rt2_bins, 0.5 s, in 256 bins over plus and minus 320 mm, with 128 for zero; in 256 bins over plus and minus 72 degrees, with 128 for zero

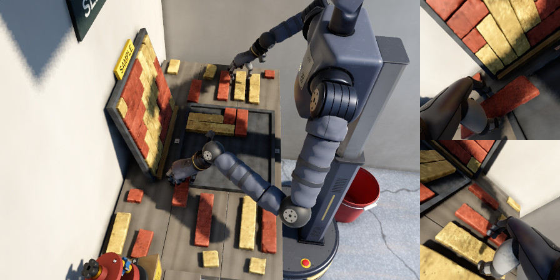R 324 -406 54, -2 0 -100, 100 2 -2, 56, tips 15 11 124, 24 82 125, 6 82 125, -10 40 66, -21 39 59. L 494 217 54, 2 0 -100, -100 -1 -2, 44, tips 15 -18 125, 23 -77 126, 6 -77 125, -10 -41 57, -22 -41 51. Base. Camera 327 996 1176, 6 -66 -75, -99 -12 2

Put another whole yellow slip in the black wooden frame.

0 128 128 128 128 128 128 106 128 128 128 128 128 128 128 128 128 128 128 128 128 128 128 131 77 128 128 125 127 179 128 128 128 128 128 128 128 128 128 128 128 128 128 128 128 128 128 128
